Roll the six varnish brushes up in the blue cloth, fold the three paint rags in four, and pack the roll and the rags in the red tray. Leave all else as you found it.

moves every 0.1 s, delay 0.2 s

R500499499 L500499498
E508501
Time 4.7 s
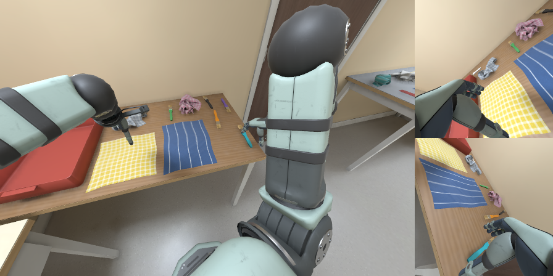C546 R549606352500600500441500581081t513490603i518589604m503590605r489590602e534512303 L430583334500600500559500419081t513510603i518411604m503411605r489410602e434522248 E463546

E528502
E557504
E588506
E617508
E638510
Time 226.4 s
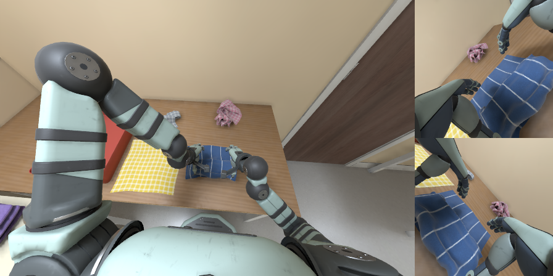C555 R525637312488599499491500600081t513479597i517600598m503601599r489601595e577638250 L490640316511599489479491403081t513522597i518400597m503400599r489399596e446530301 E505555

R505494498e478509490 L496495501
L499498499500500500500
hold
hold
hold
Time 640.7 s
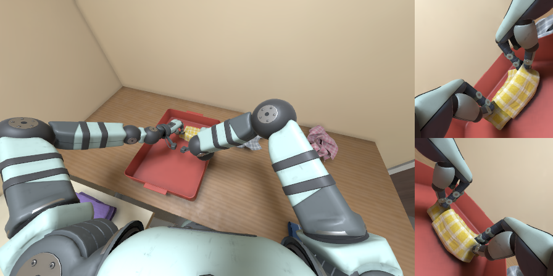C555 R495642348492594534514467593000t513529606i521542605m507542605r492536547e537556300 L468642357521594525456532416000t510467604i518467602m505456605r491464547e397562293 E505555

R500503495501500500500 L500503495
R500503495501500499500 L500503495501500500500
R500504494 L500503495
R499504494501500499500 L499504495501500500500
R499503495 L499503495
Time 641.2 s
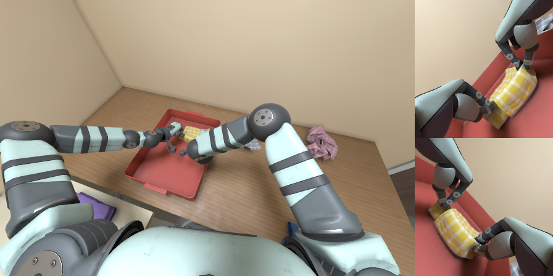C555 R494644346493593536513466593000t513529606i521542605m507542605r492536547e536559301 L467644355522594527457534416000t510467604i518467602m505456605r491464547e396564292 E505555

R500503496501501500500 L499503495501500500500
R500503495501501500500 L500503495
R499503495 L500504495501500499500
R499504495 L500503495
R500504495501500499500 L499503495501500500500
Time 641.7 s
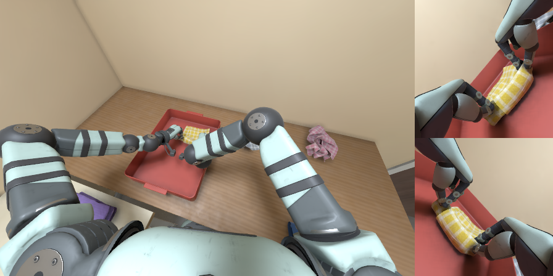C555 R494646344494593537514464592000t513529606i521542605m507542605r492536547e533562300 L467646353522593528457535417000t510467604i518467602m505456605r491464547e396566291 E505555

R500503495 L500503495501500500500
R499503495 L500503495
R500503495501500499500i495487494 L499503495501500500500
R500503494 L499503495
R499503494 L499503495501500500500
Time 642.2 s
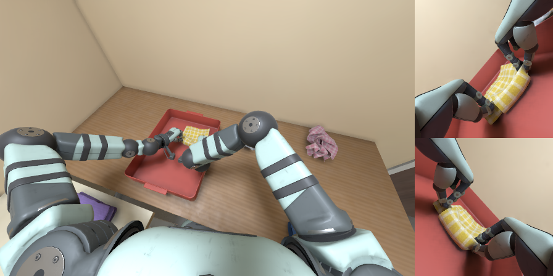C555 R493648342495592538513463592000t513529606i521542605m507542605r492536547e531564300 L466648351523593529457537418000t510467604i518467602m505456605r491464547e395568291 E505555

R499503495501500500500i494489495 L499503495
R500503495 L499503495501500500500
R500503495501501500500 L500503496
R500502496i495487494 L500502496501500500500
hold
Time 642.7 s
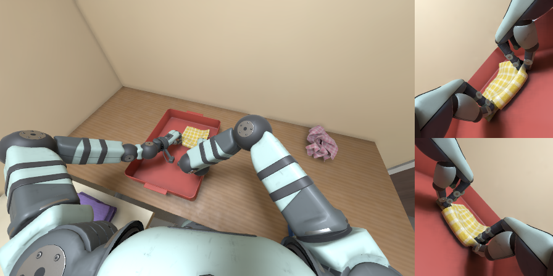C555 R492651340496592539513462591000t513530605i520542606m507542605r492536547e529567299 L465651349523592531457538418000t510467604i518467602m505456605r491464547e394570290 E505555

hold
Rt502525490
Ri494489495
hold
Rt502523491i495490496m498491495 Lt504482492i499502499m500509496
Rt501512495i500498498m499500498r500499503 Lt503493496i501493502m500501498r500501503
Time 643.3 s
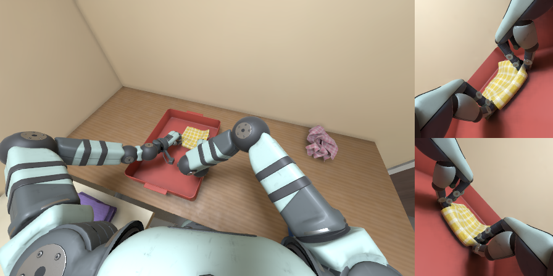C555 R492651339496592540514461591000t513530605i520542605m507542605r492536547e527568299 L465651348523592532457539418000t510467604i518467602m505456605r491464547e394571290 E505555

Rt501498499i502511501m499510500r500499504 Lt502506500i502482504m500491500r500501504
Rt500492499i500515500m500515500r500497506 Lt502512500i501478503m500487500r500503506
Rt501491499i500517499m499514500r500499506 Lt502514501i501483502m500487501r500502506
Ri500510498m499508501 Lt501508501i500489500m500493501r500501505
Rt500497500i500504499 Lt500503500m500498500
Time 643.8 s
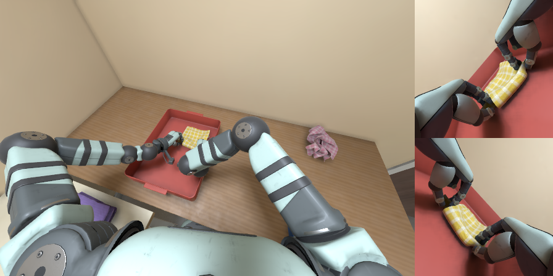C555 R492651339496592540514461591014t513526604i520551607m506553605r492533552e527568299 L465651348523592532457539418013t512474604i520450606m505446605r491466552e394571290 E505555

Rm499500500
Rm500499500
hold
R501499498
R500499497 L501500498
R500499496 L500499497
R500499496 L500499496
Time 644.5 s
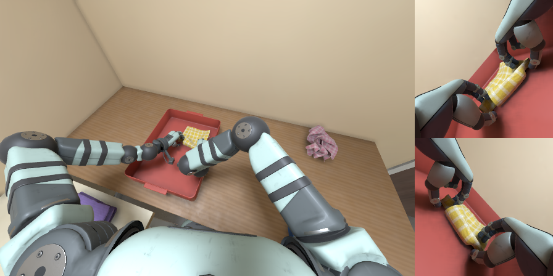C555 R492651339496592540514461591025t513521604i520558605m505558605r492534555e528568299 L465651348523592532457539418024t513479604i520443606m505442605r491467556e394571290 E505555

R500498496 L500498496
R500498496 L500498496
R500497497500499500500 L500497496
R500496497499498500500 L499495496499500500500
R501492498498497500500 L499492496498500500500
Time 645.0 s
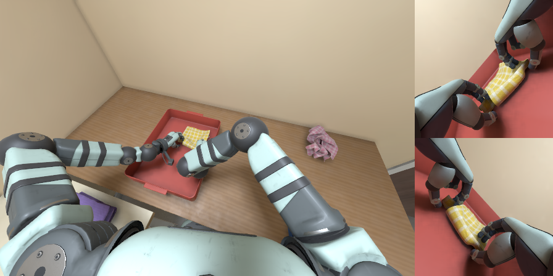C555 R492651338496592540514461591025t513521604i520558605m505558605r492534555e527568299 L465651347523592532457539418024t513479604i520443606m505442605r491467556e393571289 E505555

R501486498497496501500 L500486496497500501500e496492493
R502482498496495501500 L501481497496500502500
R502479498496494501500 L501478498496500502500
R502477499495494500500 L502478499495501502500
R505476501492496498500 L503478501492501502500
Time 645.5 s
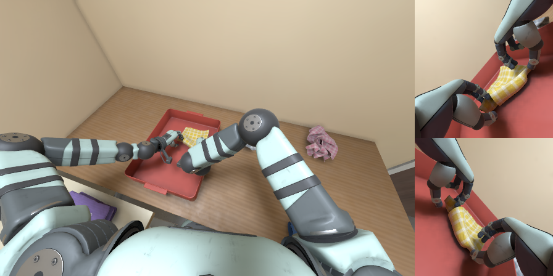C555 R492645337493593535508465594025t513521604i520558605m505558605r492534555e532561300 L464645345522594527457534417024t513479604i520443606m505442605r491467556e391567286 E505555

R509476503490496497500e529478500 L504478504491500503500
R513477505490496496500 L506479506491500504500
R516476506491497496500 L508479507491500503500
R517476506492497497500 L508480508491500503500
R518477506492497497500 L508480508492500503500
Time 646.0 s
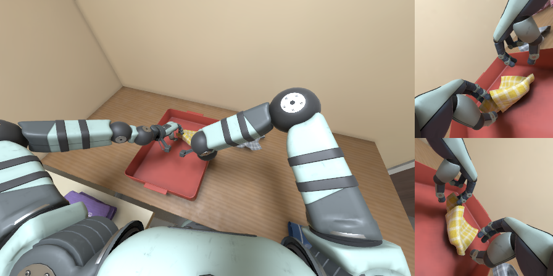C555 R495633338495598520499480598025t513521604i520558605m505558605r492534555e546548300 L466634347518597514455521413024t513479604i520443606m505442605r491467556e394555287 E505555

R519478507492497497500 L508481508493500503500
R515483505494498498500 L507485506495500502500
R508491502 L504492502497500501500
hold
L500499499
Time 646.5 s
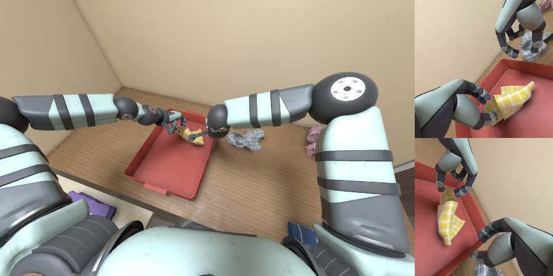C555 R504622342499600505493494600025t513521604i520558605m505558605r492534555e559539296 L469624351513599500454506411024t513479604i520442606m505442605r491467556e401544291 E505555

hold
hold
hold
hold
hold
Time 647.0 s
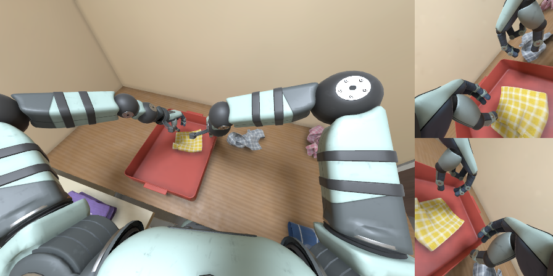C555 R504621342500600505493495600025t513521604i520558605m505558605r492534555e559538296 L469623351513599499454505411024t513479604i520442606m505442605r491467556e402544291 E505555

L500507503499495502500t500501500i500499499m500499500
L500515508498490504500t500504500i500496499m500496500
L501519510497488505500t500506500i500494500m500494500e519506518
L501520510497487505500e521507518
L500520509497485505500m500498500
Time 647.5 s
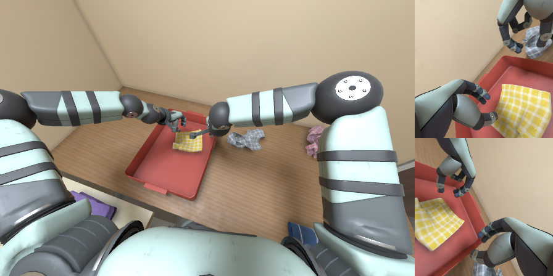C555 R504621342500600505493495600025t513521604i520558605m505558605r492534555e560538296 L469627353510599498461502408026t513480604i520441605m505441605r491467556e406544294 E505555

R500499498 L499519508497485506500
L500518505497486505500
L501518502497487504500
L501517500498490503500
L500516499499493502500
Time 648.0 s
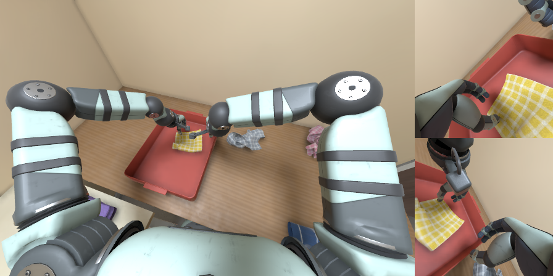C555 R504621342499600505493495600025t513521604i520558605m505558605r492534555e559538296 L468638358502600493487493401036t513485604i520437605m505436605r491467556e419547303 E505555

L500515499499495500500
L500514499499496500500
L500512499499496500500
L500510499499496500500
L500508498499496500500
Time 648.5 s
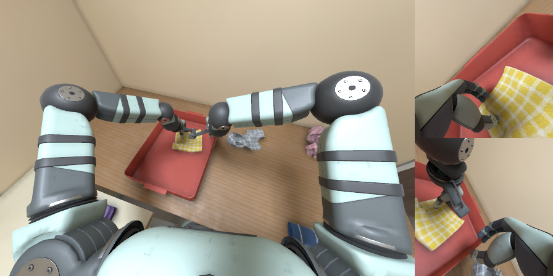C555 R504621342500600505493495600025t513521604i520558605m505558605r492534555e559538296 L468647358500599490501490401036t513485604i520437605m505436605r491467556e425552307 E505555

L501506498499497500500
L501503499
hold
hold
hold
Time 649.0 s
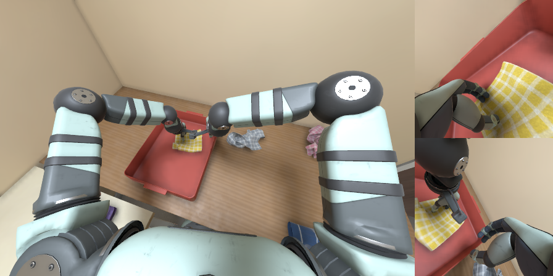C555 R504621342499600505493495600025t513521604i520558605m505558605r492534555e559538296 L468652358501599488506488401036t513485604i520437605m505436605r491467556e427554308 E505555

hold
L500499499
L499499498
hold
hold
L501499499
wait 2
L501500499
L501501499
L500501499
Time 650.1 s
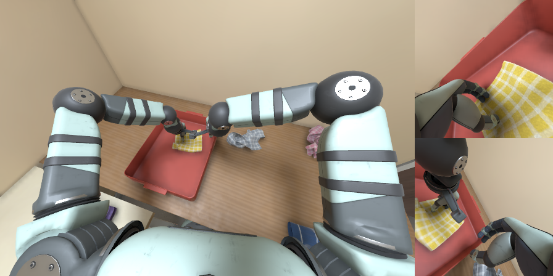C555 R504621342499600505493495600025t513521604i520558605m505558605r492534555e559538296 L468652357501599488506488401036t513485604i520437605m505436605r491467556e427554308 E505555

L500501499
L500501499
L501501498
L501501498
hold
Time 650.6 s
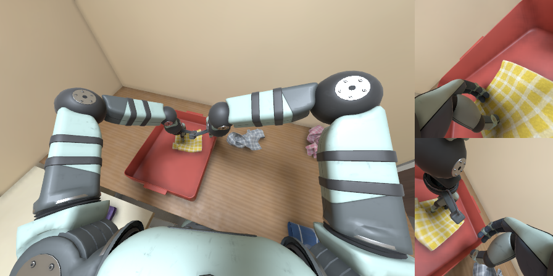C555 R504621342499600505493495600025t513521604i520558605m505558605r492534555e559538296 L468653358501599488506488401036t513485604i520437605m505437605r491467556e427555308 E505555

L500501499
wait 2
Lt500502500i500497500m500498500
L501501499500502500500t500505500i500493500m500493501
L502501499500504500500t500508501i500488500m500488501
L502500500500504500500t500510500i500484499m500484500
L502501500500504500500t500511500i499482499m500481499
L502501500500505500500t500512499i499481497m500480498
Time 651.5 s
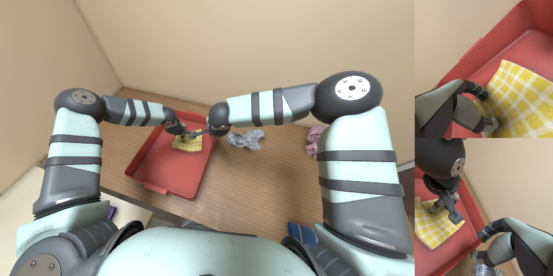C555 R504621342499600505493495600025t513521604i520558605m505558605r492534555e559538296 L468653358501599489503489401048t512491605i520430605m505430605r491467556e427555309 E505555

L502501500500505501500t500512500i499482496m500480498
L502501500500505500500t500511499i500486495m500483497
L502500500500505500500i501497500m500489498
L502500500500505500500i501506503m500495499
L503500500500505500500i501508504m500500501
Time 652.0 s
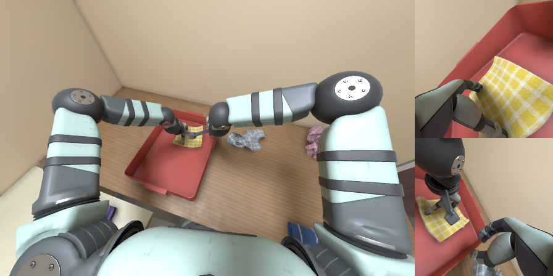C555 R504621342499600505493495600025t513521604i520558605m505558605r492534555e559538296 L469653358499600490494490401081t512508604i519403601m505402602r491467556e426555308 E505555

L502500499500505500500m500503502
L502501499500505500500i500505502m500505502
L502501499500504500500m500507502
L503501499499504500500i500504501m501507502
L503501499499505500500m501508502
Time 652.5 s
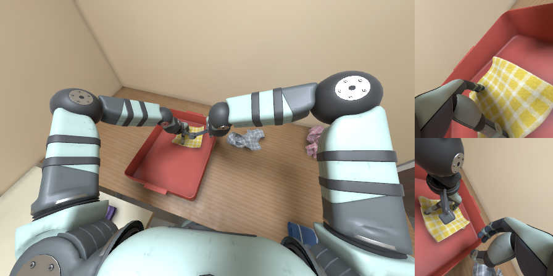C555 R504621342499600505493495600025t513521604i520558605m505558605r492534555e559538296 L470653359498600491485491402081t512510603i520411604m505403603r491467556e425555308 E505555

L502501499500505500500m501507502
L502502499500505500500m501507501
L502501499499505500500i500499500m501506501
Lm501505501
Li500498499
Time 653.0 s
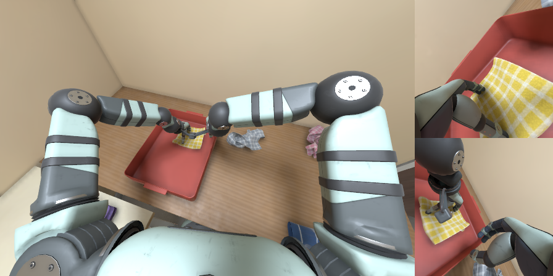C555 R504621342499600505493495600025t513521604i520558605m505558605r492534555e559538296 L471653360498600492476492403081t512510603i520414605m505410605r491467556e425555308 E505555

hold
Li500498499
hold
Li500499500
L501499499500500500500
L501497498m500502501
L500495498499500501500m500501500
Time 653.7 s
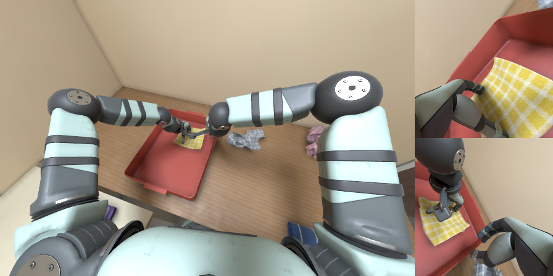C555 R504621342499600505493495600025t513521604i520558605m505558605r492534555e559538296 L471652360498600492475492404081t512510603i520411604m506412605r491467556e424555308 E505555

L500491498
L501487499m500498499
L501485499500501500500
L500483499500504500500
L497480499501509499500
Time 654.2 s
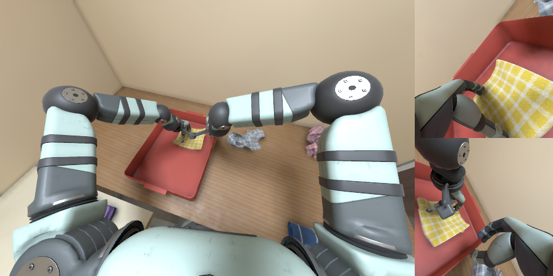C555 R504621342499600505493495600025t513521604i520558605m505558605r492534555e559538296 L471649359497600491475491404081t512510603i520411604m506414606r491467556e424552307 E505555

L493478499503515498500
L488477500503517498500
L484475500502517499500
L482474501502516499500
L481474501502515499500
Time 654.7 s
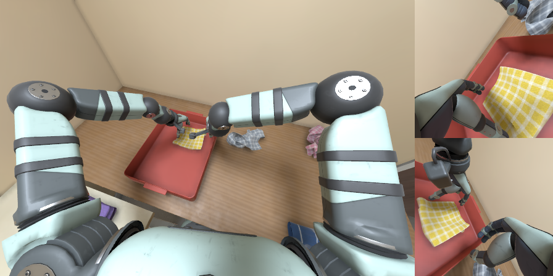C555 R504621342499600505493495600025t513521604i520558605m505558605r492534555e559538296 L468638360498600495456495410081t512510603i520411604m506412605r491467556e416546301 E505555

L481475501502514499500
L483477501502512499500
L490487500501507499500
hold
L501499499
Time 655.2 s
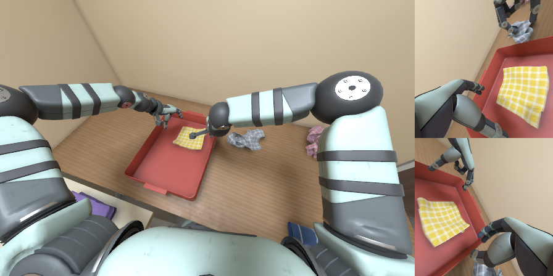C555 R504621342499600505493495600025t513521604i520558605m505558605r492534555e559538296 L458625361499600499433499426081t512510603i520411604m506412605r491467556e406541293 E505555

hold
hold
hold
B498496495
B494485481
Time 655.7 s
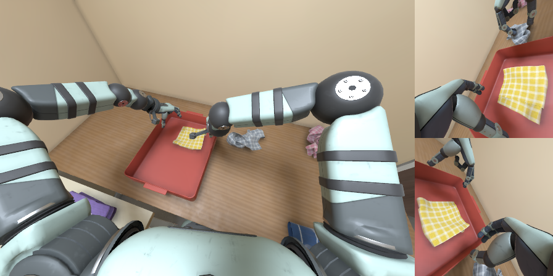C555 R504621342499600505493495600025t513521604i520558605m505558605r492534555e559538296 L457624361500600499432499427081t512510603i520411604m506412605r491467556e405541292 E505555

B488471464
B483460450
L508496497 B480455444
B481457447
B486467458
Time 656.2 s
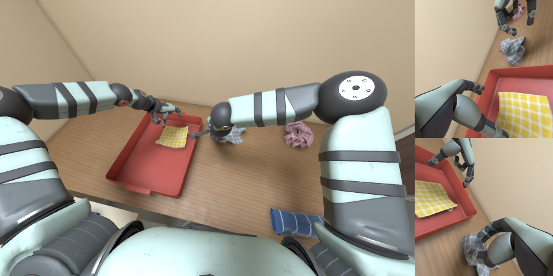C555 R506621341500600505493495600025t513521604i520558605m505558605r492534555e557538297 L458624361500600499431499427081t512510603i520411604m506412605r491467556e403541290 E505555

B492481475
hold
hold
R497500501500500499500
hold
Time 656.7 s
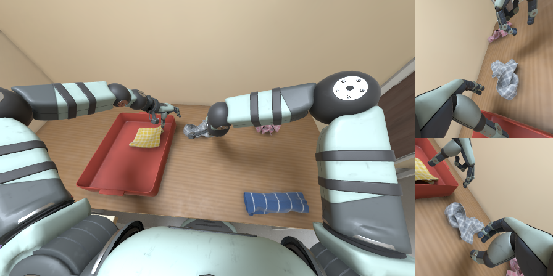C555 R503621342499600505493495600025t513521604i520558605m505558605r492534555e558539297 L456624362499600499432499427081t512510603i520411604m506412605r491467556e404542293 E505555

R506498497
hold
hold
hold
hold
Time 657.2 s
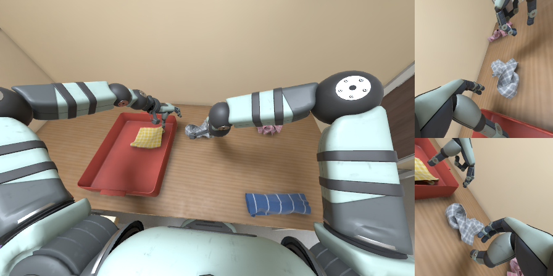C555 R504621342500600505493495600025t513521604i520558605m505558605r492534555e559538296 L457624361500600499432499427081t512510603i520411604m506412605r491467556e405541292 E505555

hold
R507501502500495500500t500498500i500502500m500503500
R512503507500490500500
R513505510501487501500t500498500m500502500
R512505510501486501500
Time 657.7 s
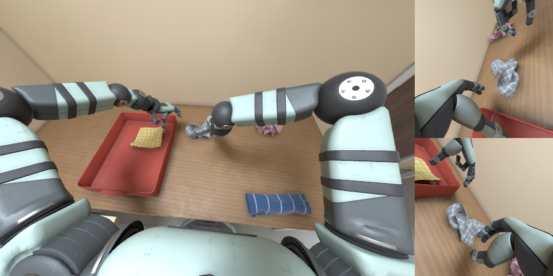C555 R506622343500600505488495599026t513520604i520559605m505559605r492534555e561539296 L457624361500600499432499427081t512510603i520411604m506412605r491467556e406541292 E505555

R512507510500485500500
R511507511500484500500
R510508512500484500500
R509509512500483500500
R507510513500482500500
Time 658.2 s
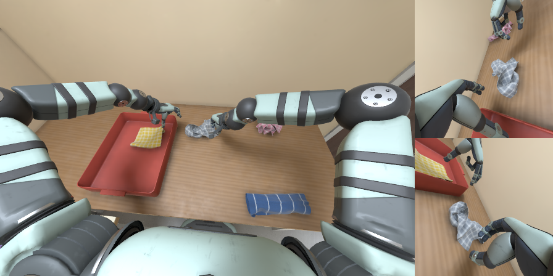C555 R512626349498600505461495592029t512519604i520560605m505560606r492534555e575543295 L457624361500600499432499427081t512510603i520411604m506412605r491467556e405541292 E505555

R506511514500482500500
R503512514501482500500
R501513515501482500500
R498515516500481500500
R497516517500481500500
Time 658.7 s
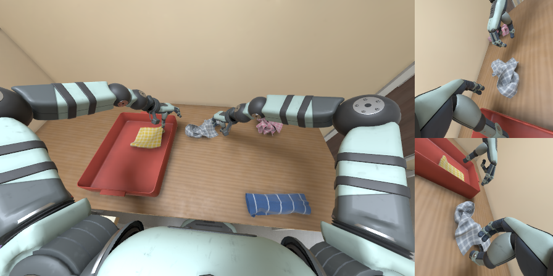C555 R514632357497600504432495574029t512519604i520560605m505560606r492534555e579550296 L457624361500600499432499427081t512510603i520411604m506412605r491467556e405541292 E505555

R496517516500482500500
R495516513500483500500
R495515507500485500500
R497514502500489500500
R498513500500494500500
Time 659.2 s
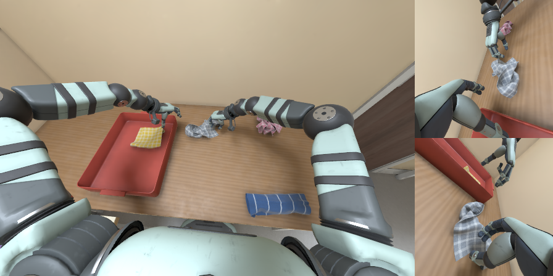C555 R512641366496600502411496546029t512519604i520560605m505560606r492534555e571560301 L457624361500600499432499427081t512510603i520411604m506412605r491467556e405541292 E505555

R498512499
R497511499
R498510499
R499509499
R499507499
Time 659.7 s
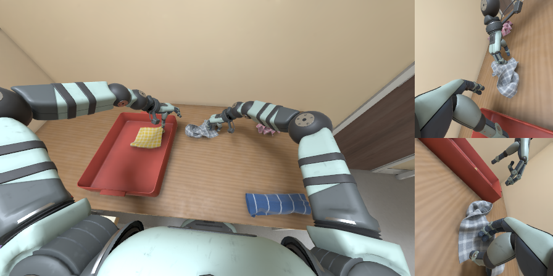C555 R510649367496600501408496539029t512519604i520560605m505560606r492534555e565567303 L457624361500600499432499427081t512510603i520411604m506412605r491467556e405541292 E505555

R499504499
hold
hold
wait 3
R502499498
hold
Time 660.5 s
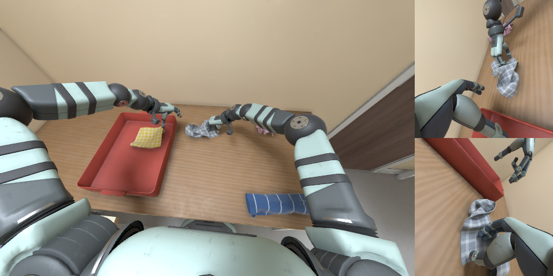C555 R509652367496600501408496539029t512519604i520560605m505560606r492534555e564570303 L457624361500600499432499427081t512510603i520411604m506412605r491467556e405541292 E505555

R501498498
hold
hold
R500503499
R499506499501500500500
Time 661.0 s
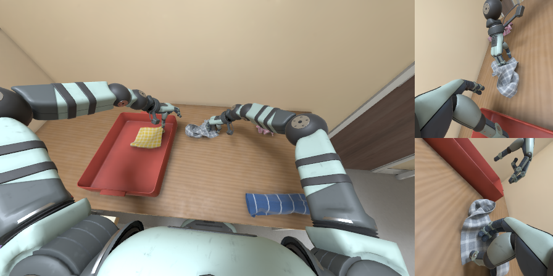C555 R510651367496600501408496539029t512519604i520560605m505560606r492534555e564570303 L457624361500600499432499427081t512510603i520411604m506412605r491467556e405541292 E505555

R498506499
R499506499
hold
hold
hold
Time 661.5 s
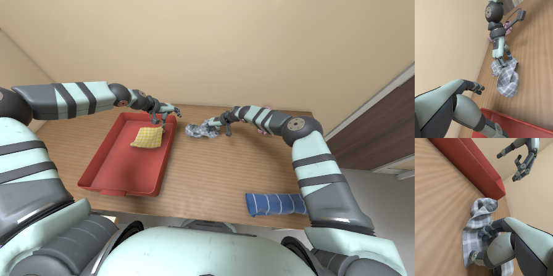C555 R509654367496600502408496539029t512519604i520560605m505560605r492534555e563572303 L457624361500600499432499427081t512510603i520411604m506412605r491467556e405541292 E505555

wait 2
R501501498
R501502498
R500502499
R500502499
R501503498
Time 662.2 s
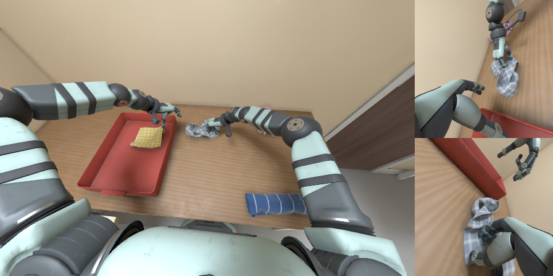C555 R509655367496600502408495539029t513519604i520560605m505560605r492534555e563572303 L457624361500600499432499427081t512510603i520411604m506412605r491467556e405541292 E505555

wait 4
Rt500502500i500498500m500497500
R500502499t500505500i500495500m500495500
Rm500495500
Ri500495500m500495500
Rt500504500i500495500m500495500
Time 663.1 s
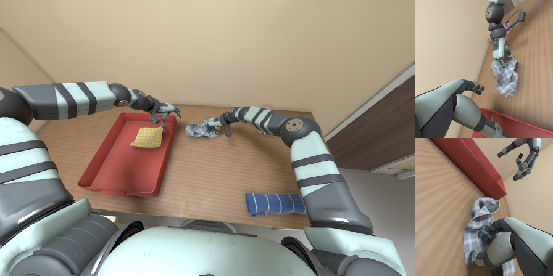C555 R508655367496600502408496539026t513520604i520558605m505558605r492534555e562573303 L457624361500600499432499427081t512510603i520411604m506412605r491467556e405541292 E505555

Ri500495500m500495500
Rt500504500i500495500m500494500
Rt500504500i500495500m500494500
R501503498t500504500i500495500m500494500
Rt500504500i500495500m500494500
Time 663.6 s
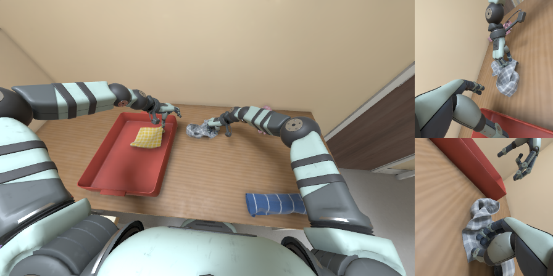C555 R508655367496600502408496539013t513525604i520550605m505550606r492534555e562573303 L457624361500600499432499427081t512510603i520411604m506412605r491467556e405541292 E505555

Rt500505500i500494500m500494500
Rt500505500i500494499m500494499
Rt500505500i500494499m500494500
Rt500506500
Rt500506499
